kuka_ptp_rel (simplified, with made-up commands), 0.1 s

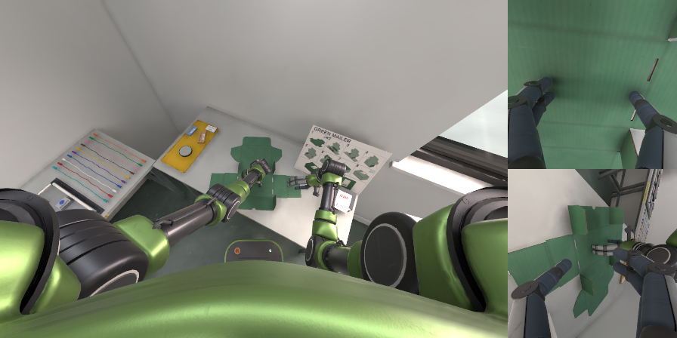R joints 19 -2 96 10 -97 -106, 433 -214 159, 2 77 -64, 2 64 77, 60, tips 0 -39 145, 12 38 146, -12 38 146. L joints -32 29 32 -34 -84 -49, 506 23 18, 2 -1 -100, 4 100 -1, 111, tips 0 63 146, 12 -65 146, -12 -64 146. Torso joints 805. Base. Head 0 62. Camera 93 -2 992, 47 0 -88, 0 -100 0

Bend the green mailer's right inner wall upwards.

L: PTP_REL {A1 0.19, A2 -1.16, A3 1.98, A4 0.08, A5 -1.04, A6 -0.52}
L: GRIP(95.6)
L: SET_middle({middle_x 0.0, middle_y -1.0, middle_z 0.0})
